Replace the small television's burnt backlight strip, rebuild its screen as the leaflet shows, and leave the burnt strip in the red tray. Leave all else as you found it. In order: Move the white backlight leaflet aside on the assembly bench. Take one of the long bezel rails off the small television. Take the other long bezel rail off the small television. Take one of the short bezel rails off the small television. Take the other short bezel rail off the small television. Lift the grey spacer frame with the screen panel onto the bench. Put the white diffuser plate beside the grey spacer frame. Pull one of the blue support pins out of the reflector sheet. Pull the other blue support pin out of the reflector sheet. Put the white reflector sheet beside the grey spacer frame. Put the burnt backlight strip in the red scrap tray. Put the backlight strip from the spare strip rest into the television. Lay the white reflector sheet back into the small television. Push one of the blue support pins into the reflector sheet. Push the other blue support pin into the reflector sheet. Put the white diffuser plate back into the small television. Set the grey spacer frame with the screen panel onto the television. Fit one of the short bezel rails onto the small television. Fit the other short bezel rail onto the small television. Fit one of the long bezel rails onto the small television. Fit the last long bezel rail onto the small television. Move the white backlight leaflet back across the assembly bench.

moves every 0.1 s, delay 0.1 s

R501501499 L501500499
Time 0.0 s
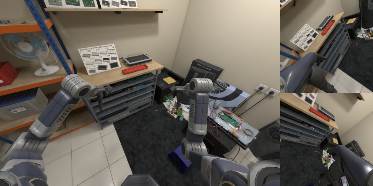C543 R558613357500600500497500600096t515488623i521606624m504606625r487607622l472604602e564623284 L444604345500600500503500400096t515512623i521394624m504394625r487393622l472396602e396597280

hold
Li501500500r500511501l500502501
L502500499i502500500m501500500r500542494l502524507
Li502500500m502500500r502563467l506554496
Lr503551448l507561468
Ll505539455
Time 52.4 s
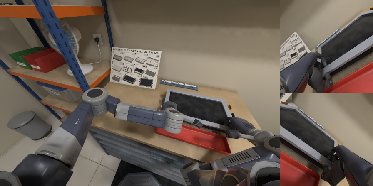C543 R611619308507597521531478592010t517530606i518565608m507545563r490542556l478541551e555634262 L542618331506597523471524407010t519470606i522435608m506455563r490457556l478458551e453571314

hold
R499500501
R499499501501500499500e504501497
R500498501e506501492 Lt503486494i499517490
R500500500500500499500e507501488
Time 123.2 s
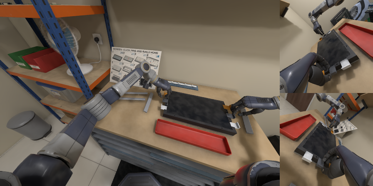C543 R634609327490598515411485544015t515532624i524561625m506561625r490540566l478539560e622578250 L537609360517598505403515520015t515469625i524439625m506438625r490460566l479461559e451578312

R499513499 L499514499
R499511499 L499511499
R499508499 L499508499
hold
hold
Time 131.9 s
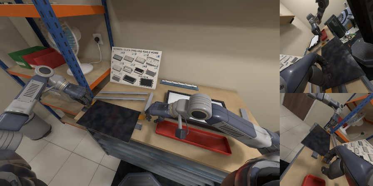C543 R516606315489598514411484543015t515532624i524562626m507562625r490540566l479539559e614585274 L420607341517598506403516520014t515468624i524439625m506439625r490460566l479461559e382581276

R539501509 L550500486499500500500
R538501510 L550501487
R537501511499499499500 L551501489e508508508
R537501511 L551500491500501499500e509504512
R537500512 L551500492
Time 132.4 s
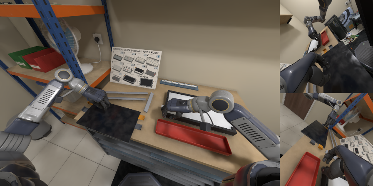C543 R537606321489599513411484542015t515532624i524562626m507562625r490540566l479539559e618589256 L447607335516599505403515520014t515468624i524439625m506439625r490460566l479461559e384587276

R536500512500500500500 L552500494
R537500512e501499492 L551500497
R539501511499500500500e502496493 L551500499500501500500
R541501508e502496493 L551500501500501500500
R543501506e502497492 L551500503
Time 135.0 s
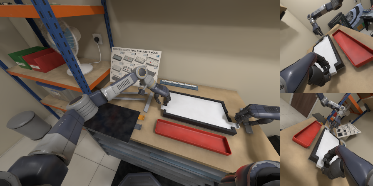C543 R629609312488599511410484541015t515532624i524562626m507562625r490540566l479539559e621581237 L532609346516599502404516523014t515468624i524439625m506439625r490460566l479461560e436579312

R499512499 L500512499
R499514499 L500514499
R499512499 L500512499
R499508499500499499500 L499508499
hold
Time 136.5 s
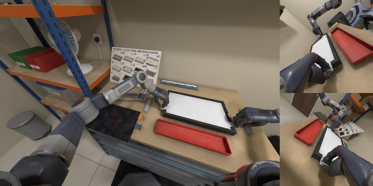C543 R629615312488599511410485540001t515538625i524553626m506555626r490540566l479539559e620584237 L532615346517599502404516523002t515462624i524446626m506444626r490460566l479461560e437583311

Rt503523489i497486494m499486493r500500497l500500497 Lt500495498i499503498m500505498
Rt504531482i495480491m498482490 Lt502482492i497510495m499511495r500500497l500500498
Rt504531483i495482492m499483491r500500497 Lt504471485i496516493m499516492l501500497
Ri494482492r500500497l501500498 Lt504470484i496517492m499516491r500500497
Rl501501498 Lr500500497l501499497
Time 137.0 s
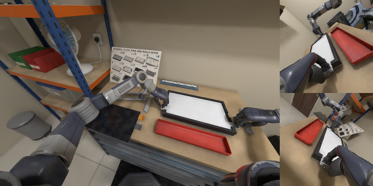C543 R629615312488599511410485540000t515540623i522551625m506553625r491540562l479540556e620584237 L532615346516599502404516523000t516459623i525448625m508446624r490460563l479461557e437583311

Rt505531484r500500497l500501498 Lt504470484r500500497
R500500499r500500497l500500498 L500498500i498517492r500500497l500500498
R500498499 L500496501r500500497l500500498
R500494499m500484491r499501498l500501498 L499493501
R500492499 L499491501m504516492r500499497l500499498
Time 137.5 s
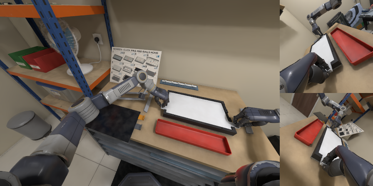C543 R629615312488599511410485540000t514540624i524550626m505553625r491540558l479540553e621584237 L532614345516599501404515524000t513459623i521448625m501446624r490460559l479460554e437583311

R500492499500500500500 L499492501
R500494498r500501499l500501498 L499494500
Lr500499499l500499499
R500498498
Rr500502499
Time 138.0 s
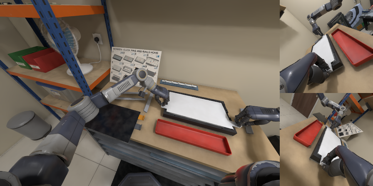C543 R629612312487599510410484540000t515540624i524551626m507553625r490541557l478542551e621583238 L532611345516599501404516523000t513459623i521448625m502446625r490458557l478459552e437581311

Lt506470484m502516490r499499499
hold
hold
hold
R499494499 L499495499m496515491r500499500
R498488500 L497489499
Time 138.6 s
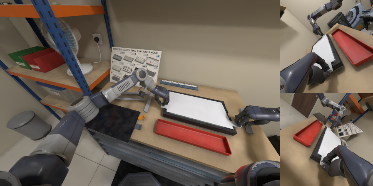C543 R629612312487599510410484540000t515540624i524551626m507553625r490543556l478542550e621583238 L532611345516599501404516523000t514459623i521448625m509446625r490458556l478459551e437581311

R490482504501498499500e503489503 L488483498500498500500e489490501
R480480509501497499500 L476481498500497500500e478490499
R468483515500495500500 L462484498500495500500e468496495
R459488517500494500500 L452489497500494500500e460501490
R453490514500495500500 L447491496500495500500e458504486
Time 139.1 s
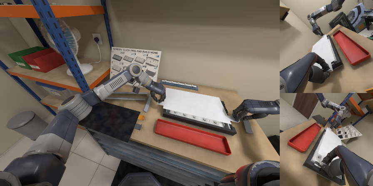C543 R621604316487599510408484536000t515540624i524550626m507552625r490543556l478542550e622579240 L523603345516599503403516519000t514459623i521448625m509446625r490457556l478458551e428578311

R451490509500496500500 L447491494500496500500e460503484
R451490502501497500500 L447491492m495516490e462502482
R450491497501498500500 L447491491500499500500e465500481
R449491493 L447491491
R449491490e499503498 L448491491
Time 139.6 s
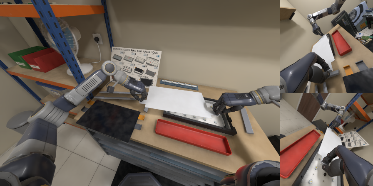C543 R595598321487599509406485529000t515540624i524550626m507552625r490543556l478542550e622581242 L495598342517599504402516512000t514459623i521448625m509446625r490457556l478458551e406580301

R449491488e500501497 L448492490
R449491486e500500499 L448492489
R449492485500501500500e501498501 L448493488
R449494484e501497504 L449494488499501501500t506471484m496517489
R449496483500501500500e502496506 L449496488
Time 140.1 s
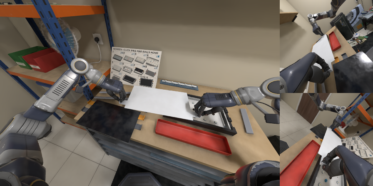C543 R568593315487599509406485530000t515540624i524551626m507552625r490543556l478542550e622582241 L467593337517598504402516512000t514459623i521448625m509446625r490457556l478458551e391582288

R449496484501502501500e501494511 L449497489500501500500
R449498484e501492517 L448499489500502500500
R449501485500501500500e502488523 L448501490t507471485m498517491
R449505486500501500500e500485529 L449504492e485493478
R450507487500502500500e498483534 L450507493500501501500e484487478
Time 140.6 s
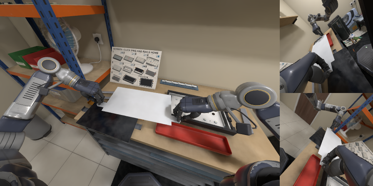C543 R540592307487599509406485532000t515540624i524551626m507552625r490543556l478542550e622578249 L440592331517599504402516514000t513459623i521448625m507446625r490457556l478458551e382583275

R450511488e495481540 L450512496500502501500m498517489e484480479
R451515490501502500500e490479547 L451516499500503500500e487476483
R452520491501503500500e483481553 L453520502500503500500e493483492
R453523492501504501500e476486556 L455523504500503501500t508471485m500516491e497486498
R457527493501503501500 L458527506500503501500e500491504
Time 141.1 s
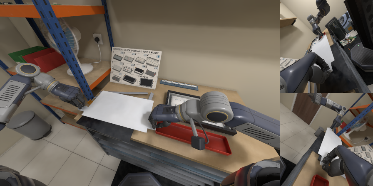C543 R513599302488599510408486535000t515540624i524551626m507552625r490543556l478542550e618568273 L414599330517598503403517518000t513459623i521448625m505446625r490457556l478458551e375575265

R463530493500503501500 L464529507500502501500e503498508
R474533495500503500500 L475533505500502501500e504504508
R486534497 L485534503
R495530497 L494529502
R500523498 L499521501
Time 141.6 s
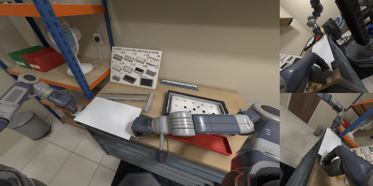C543 R496614299488599510409485540000t515540624i524551626m507553625r490543556l478542550e604574293 L398614332518598501404517523000t513458623i521448625m504446625r490457556l478458551e377575267

R503515499 L500513500
R503508499 L500508500
R502504499
hold
hold
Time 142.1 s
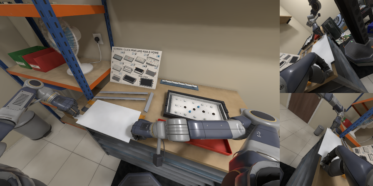C543 R495621299488599510409485540000t515540624i524551626m507553625r490543556l478542550e603579292 L398621333517599501404516523000t513458623i521448625m504446625r490457556l478459551e377578268

hold
R501501499500500500500 L501500499500500500500
hold
hold
hold
R501501499 L501500499
Rt505531483
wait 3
Rt502517493i497491496m499492495 Lt504485494i500509496m501509495
Rt500500501i500501500m500499500 Lt500499500i500501500m500501500
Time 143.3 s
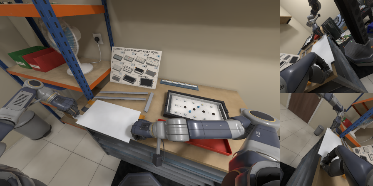C543 R495621299488599510409485540000t515540623i524551626m507552625r490543556l478542550e603580292 L397621332517598501404517523000t513459623i521448625m504446625r490457556l478458551e377578267

Rt500499500i500502500m500502500 Lt500501500i500498500m499499500
Rt500498500i500503500m500503500 Lt500502500i500497500m499497500
Rt500497499i500503500m500503500 Lt500503499i499496499m499496499
Rt500493500i500512501m500508500r500499502l500499501 Lt501506500i500494500m500494500r500501502l500501501
Ri500508500m499506500r500497503l501498505 Li501494500m501496500r500500504l500501504
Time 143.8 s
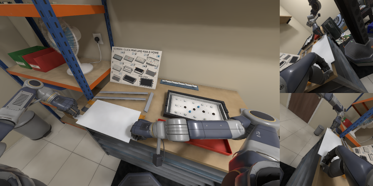C543 R495621299488599510409485540005t515536624i524555626m507556626r490543556l478542550e603580292 L397621332517599501404516523005t513462623i521444625m504442625r490457556l478459551e377578267

Rt500497500r500498506l500498504 Lt502504501i502496501m502498500r500502506l500501503
Rr500499504l501498506 Li502498500m502499500r500501503l501502503
Lt501501501r500500502l501501504
R501499499r500500502l501500504 Li501500500r500500502l501501504
R502496499t500500501r500500502l500500502 Ll500499503
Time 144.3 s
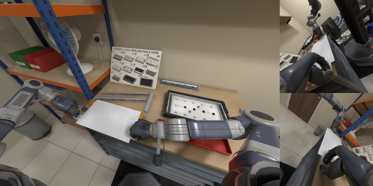C543 R495621299488599510409485540015t515532624i524562626m506562625r490541562l479539557e603580292 L398621332517599501404516523015t515468624i523439625m506438625r490458562l479461557e377578267

R503493499r500500502 Lr500500502l500500502
R503489499r500500502l500500501 Lr500500502
R502488499r500500502
R500490498r500500502 Lr500501501
R500494498 Lr500501501
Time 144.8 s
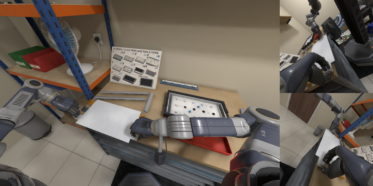C543 R496616299488599510409485540015t515532625i524562626m506562625r490540565l479539560e604576292 L398621332517599501404516523015t515468624i523439625m506438625r490459565l478461560e377578267

hold
R501500499
hold
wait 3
R502502500 L502500499
R503502500 L503500499501499501500
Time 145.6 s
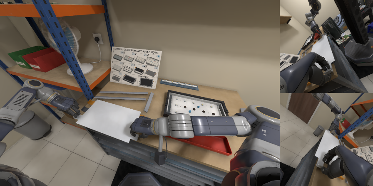C543 R496614299488599510409485540015t515532625i524562626m506562625r490540566l479539560e604575293 L398621332517599501404516523015t515468624i523439625m506438625r490460566l478461560e377578267

hold
hold
L500501499
R500501499
Rt500496500i500505501m500498498
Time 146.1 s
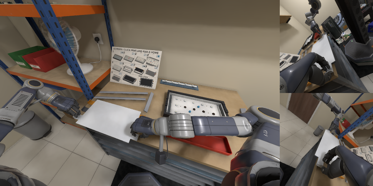C543 R496615299488599510409485540015t515532625i524562626m506562625r490540566l479539560e604575292 L398621332516599502404515522015t515468624i523439625m506438625r490460566l478461560e377579267

Rt499484502i498519503m499487487
Rt499469501i495533501m499480468
Rt500464499i492536497m500485458
Rt501471496i495524495m501497466
Ri496511496m501501481
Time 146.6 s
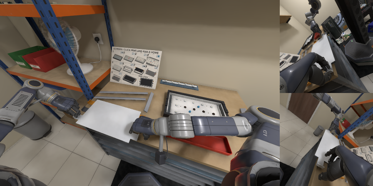C543 R496615299488599510409485540049t514503626i519594627m505542594r490540566l479539560e604575292 L398621332516599502404516522015t515468624i523439625m506438625r490460566l478461560e377579267

Ri498505498
Rm500500497
hold
hold
hold
hold
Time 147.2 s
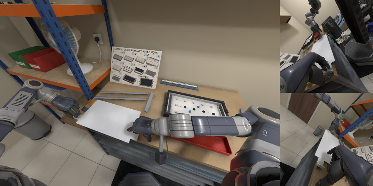C543 R496615299488599510409485540071t515488623i515603624m506544574r490540566l479539560e604575292 L398621332516599502404516522015t515468624i523439625m506438625r490460566l478461560e377579267

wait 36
R501497499 L501495500
R501492499 L501488501
R501486500500501500500 L502476501
R502483502500502500500t500510502i500496501 L505468500t500504500i500496500m500496500
R506486508500505500500t500516501i500488501e502485500 L516470499501501501500t500513500i500487500m500488500e498485501
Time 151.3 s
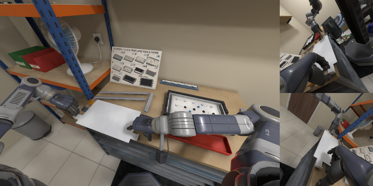C543 R496611300488599510410485540071t515488623i515604624m506544574r490540566l479539560e604572293 L398616333516599502404515522015t515468624i523439625m506438625r490460566l478461560e377576267

R512491515500509499500t500516498i500488501 L528477499501501502500t500520500i500480500m500480500e498489500
R519496519499514499500t500512493i500492499 L540487500501500503500t500524500i500477500m500477500e500497501
R524499521499516500500t501512485i500491489 L548494501502500503500e502502505
R528501520499517500500t501510485i500490484 L551498501502501503500e503501506
R531501518499517499500t501512489i501490484 L551499501502501503500e505499512
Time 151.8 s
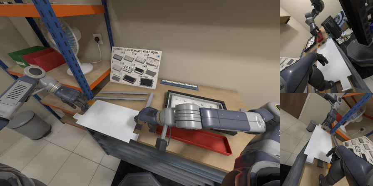C543 R504606308491599511419486557041t516510617i515587624m506544574r490540566l479539560e608568289 L414605334512599504403511523065t514493625i523413626m506413625r490460566l478461560e376573268

R532501517500517499500t500512495i501491491 L551498501502500503500e506498514
R532501516500517499500t501511499i502489497 L551498502502500502500e508496518
R533501514499517500500t501509500i501490500 L552498503502501503500
R534501514499517500500t500499500i500499499 L553498504502501503500
R534501514499517500500t500501498i501497498m500500498r500500498l500500498 L553498504503500503500e517493528
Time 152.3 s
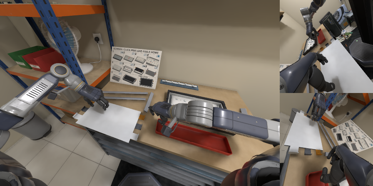C543 R521606317495599512441488580015t517527607i517570608m506544574r490540566l479539560e616568276 L442604335505600507403504525070t514496625i523411625m506411625r490460566l478461560e380571276

R533501513499517499500t500498500i501495500m500500501r499500500l501500500 L552498505503500503500e518491527
R533501512499517499500t500502500i500496501m500500501r500500501 L551499505502501502500e522490529
R533501512499516500500t500503501i500497501r500500501l500500501 L551499506502501502500e526488531
R533501512499516500500t500505498i500496498m500500499r500500499l500500499e506498483 L552498507502500503500e529488532
R533500511499516500500t500501500i500499500m501500500r499500500l499500500e504496486 L552498507502500503500e534489530
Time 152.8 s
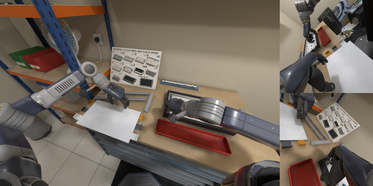C543 R539606325499599510469490595012t517528606i517565608m506544574r490540566l479539560e621569265 L470603339500599511403497526070t514496625i523411625m506411625r490460566l478461560e391567292

R533500511499515500500t500502499i500496499m500500499r500500499l500500499e503496486 L551498507503500502500e536488529
R532501511499515500500t501505498i501493497m500500497r500500498l500500498e503498489 L551499508503500502500e539489527
R531501510500515500500t500500501i500501501m500500501r500500501l501500500e501498492 L551498508502501503500e543489526
R531501510500515500500 L551498508502501503500e546490521
R531500510499515500500i499505502m500500502r500500502 L551498509502500502500e549489518
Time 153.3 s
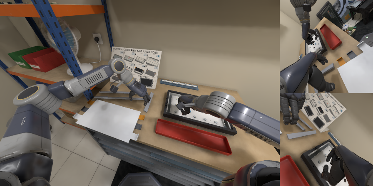C543 R557606331501600508498492600003t518533605i518559606m506543572r490540564l478539558e623568257 L498601343494599514404490526070t514496625i523411625m506411625r490460566l478461560e412560307

R531500510499515500500l500500501 L550499509502500502500e552491515
R529501510500514500500 L548498509503501502500e552493511
R527504509500514500500 L546499508503501502500e550495506
R521510507499511500500 L536499507502500502500e542495502
R514516504500507500500 L524500504e530496500
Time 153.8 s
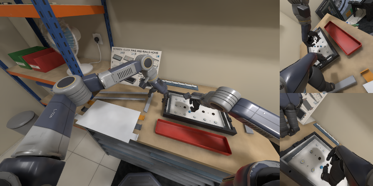C543 R574607337502600507526493596009t517530607i518564608m506543574r490540566l478539560e623568254 L525601349489598517405484527070t514496625i523411625m506411625r490460566l478461560e439556314

R506523502 L511500502501500500500
R501526500500501500500
R499521499
R499514499
R500507498
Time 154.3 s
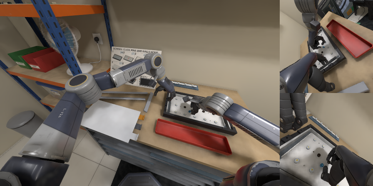C543 R578618339502600506532494595009t517530607i518564608m506543574r490540566l478539560e622574252 L532600350488598518405483526070t514496625i523411625m506411625r490460566l478461560e447555314

hold
L499500499
L499500499
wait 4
R498500499 L498501498
L497501498
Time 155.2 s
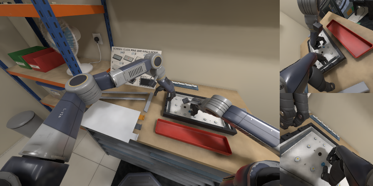C543 R578619338502600506532494595009t517530607i518564608m506543574r490540566l478539560e622575252 L532600350488598518405483527070t514496625i523411625m506411625r490460566l478461560e447555314

R498500499
hold
L499500499
hold
R499504500501500499500
R498507501
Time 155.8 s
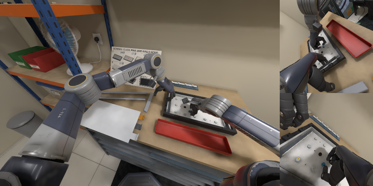C543 R577619338502600506532494595009t517530607i518564608m506543574r490540566l478539560e622575252 L531600350488598518405483527070t514496625i523411625m506411625r490460566l478461560e447555314

R498510500e499502502
R499511500e499502501
R499510499e499503501
R499507499
hold
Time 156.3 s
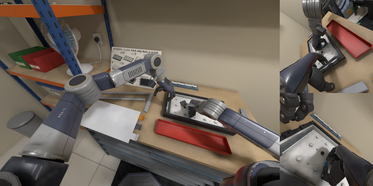C543 R577624339503600507532493594008t517530606i518564608m506543574r490540566l478539560e622577252 L531600350488598518405483527070t514496625i523411625m506411625r490460566l478461560e447555314

Rt501499501
Rt501503501i501496500
Rt501504501i501495500
hold
Ri500495500
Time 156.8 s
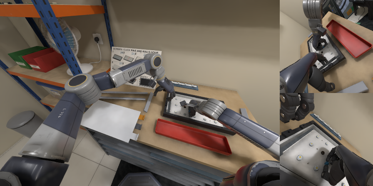C543 R577624339503600507532493595003t517534605i518560608m506543574r490540566l478539560e622577253 L532600350488598518405483527070t514496625i523411625m506411625r490460566l478461560e447555314

Rt500497501i500495500
Rt500498500i500499499
Rt501503499i501497498m500500498r500500498l501500498
Rt501508497i501494496m500500497r500500497l501500497
Rt501509497i501493496m500500497
